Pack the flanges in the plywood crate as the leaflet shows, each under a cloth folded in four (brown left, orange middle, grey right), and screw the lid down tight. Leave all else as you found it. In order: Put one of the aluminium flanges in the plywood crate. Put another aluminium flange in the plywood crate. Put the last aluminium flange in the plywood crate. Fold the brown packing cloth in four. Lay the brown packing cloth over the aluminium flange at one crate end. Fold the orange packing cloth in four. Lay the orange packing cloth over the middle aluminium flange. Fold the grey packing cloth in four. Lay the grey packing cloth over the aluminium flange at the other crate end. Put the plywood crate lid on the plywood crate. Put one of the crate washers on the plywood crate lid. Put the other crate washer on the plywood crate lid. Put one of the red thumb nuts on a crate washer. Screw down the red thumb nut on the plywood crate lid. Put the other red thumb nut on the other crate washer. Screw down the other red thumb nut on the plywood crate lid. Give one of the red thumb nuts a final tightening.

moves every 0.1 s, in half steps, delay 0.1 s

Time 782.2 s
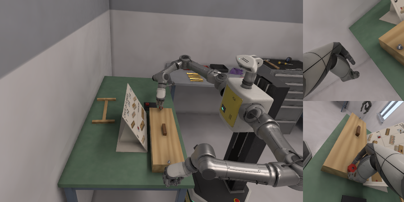C530 R533696560499600502479502402014t515529634i517570635m507548568r489547560e584632653 L538691389500600500600500502014t515471634i516428635m507453580r489457571e647635367

R502500502500502500500
hold
R502498502500500500500t501511498i500490498
Rt500503499i500497499
Rt500499500i500501500
hold
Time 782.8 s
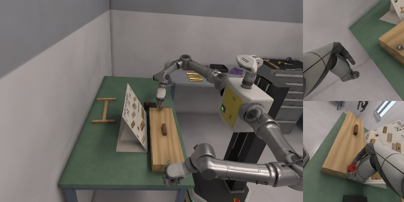C530 R533696560499600502479502402015t515528634i517571636m507548568r489547560e584632653 L538691389500600500600500502014t515471634i516428635m507453580r489457571e647635367

Ri500501500
Rt500499500
Rt499497500i500503500
Rt499496500
Rt499498500
Rm500499504r500498504
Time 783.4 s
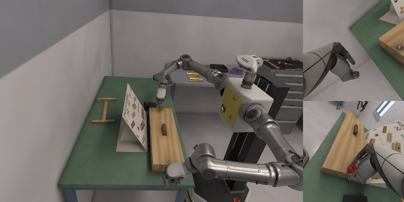C530 R533696560499600502478502402021t514525634i517575636m507548568r489547560e584631653 L538691389500600500600500502014t515471634i516428635m507453580r489457571e647635367

Ri499501500m500498507r500497507
Rm500498508r500497507
Rm499500507r500499506
Rm499501505r500500504
Rt500501500m500500502r500500503
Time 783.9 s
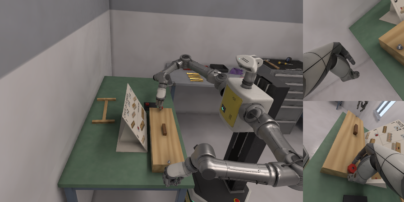C530 R533696560499600502478502402021t514524634i517576636m507546577r489543569e584631653 L538691389500600500600500502014t515471634i516428635m507453580r489457571e647635367

R502498500500494500500m500501502
R502500500500472500500
R502500502500450500500
R500498502500440498500
R500498500500438498500
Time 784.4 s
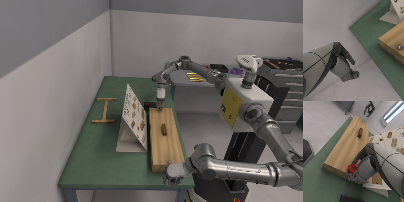C530 R533696560499600502503502400020t514525634i517577636m507547580r489543571e580636650 L538691389500600500600500502014t515471634i516428635m507453580r489457571e647635367

R502500500500438498500
R502500500502438498500
R502498500502438498500
R502496500502438498500
R500498500502438498500
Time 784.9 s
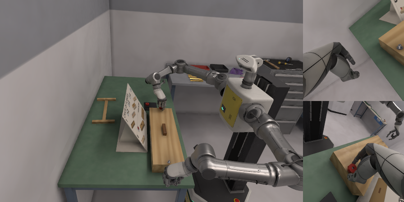C530 R533696560500600501558501418020t514525634i517577636m507547580r489543571e570641639 L538691389500600500600500502014t515471634i516428635m507453580r489457571e647635367

R500498500502438500500
R502498500502438500500
R502498502502438498500
R500498502502438498500
R502500502502438500500
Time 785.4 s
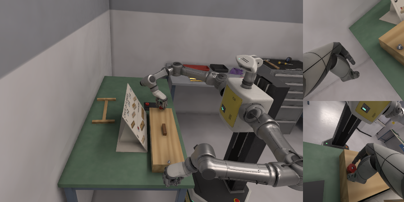C530 R533696560500600501593500463020t514525634i517577636m507547580r489543571e562642627 L538691389500600500600500502014t515471634i516428635m507453580r489457571e647635367

R502500502504438500500
R502498502504436500500
R502498502502438500500
R502498502502438500500
R500498502502438500500
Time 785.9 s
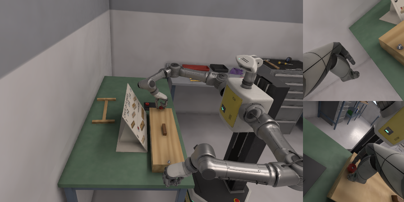C530 R533696560500600501598500520020t514525634i517577636m507547580r489543571e557639617 L538691389500600500600500502014t515471634i516428635m507453580r489457571e647635367

R502498502502438500500
R502498502504438500500
R502498500502438500500
R502498500502438500500
R502498504502438500500
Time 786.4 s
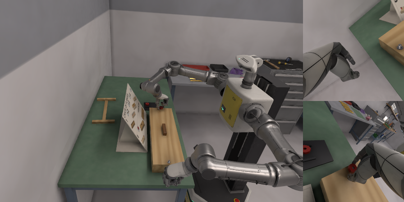C530 R533696560500600502570499571020t514525634i517577636m507547580r489543571e555631610 L538691389500600500600500502014t515471634i516428635m507453580r489457571e647635367

R502496504500438500500
R502498502500438498500
R502498502502444498500
R502498502502468500500
hold
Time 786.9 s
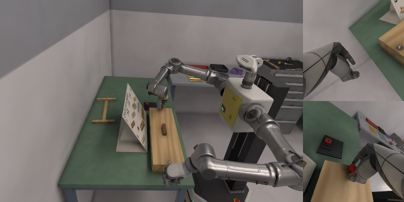C530 R533696560500600503523497597020t514525634i517577636m507547580r489543571e555626609 L538691389500600500600500502014t515471634i516428635m507453580r489457571e647635367

hold
hold
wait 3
Rt501502500i500497500
Rt501505500i500494500
Rt501505500
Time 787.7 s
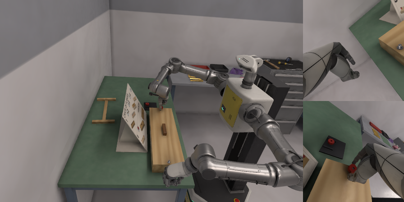C530 R533696560500600503522497597017t515527634i517574636m507547580r489543571e555626609 L538691389500600500600500502014t515471634i516428635m507453580r489457571e647635367

Rt500502500i500494500
Rt500503499i500496499
Rt501508498i501491498m500500498r500500499
Rt501514497i502486496m500500496r500500497
Rt501515496i502485495
Rt502516496i502485495m500500497r500500497
Rt501516496m500500497r500500497
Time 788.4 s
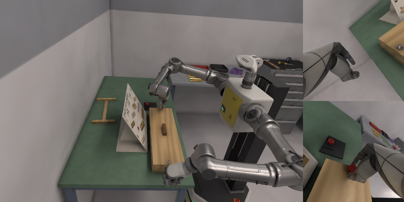C530 R533696560500600503522497597014t515529634i517571635m507548576r489543568e555626609 L538691389500600500600500502014t515471634i516428635m507453580r489457571e647635367

Rt501515496m500500497r500500497
Rt501515496m500500497r500501497
Rt501515496m500500497r500501497
Rt501515496m500500497r500501497
Rt501515496m500500497r500501497
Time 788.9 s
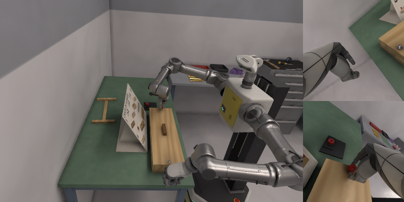C530 R533696560500600503522497597014t515529634i517571635m507548571r489545563e555626609 L538691389500600500600500502014t515471634i516428635m507453580r489457571e647635367

Rt501515496m500500497
Rt501515496m500501498r500501498
Rt501515496m500501498r500502499
Rt501515496
Rt501515496
R502498502498508500500t501515496
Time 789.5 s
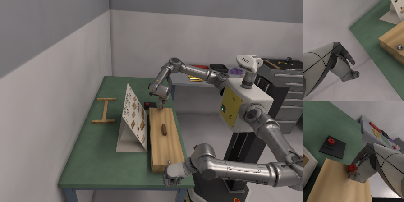C530 R533696560500600503522497597014t515529634i517571635m507549567r489547560e555626609 L538691389500600500600500502014t515471634i516428635m507453580r489457571e647635367

R502498502498536502500t501515496
R504498502500564502500t501515496
R504500500500578502500t501516496i501485496
R502500500498582502500t501515496
R502500502498580502500t501512497i501486496
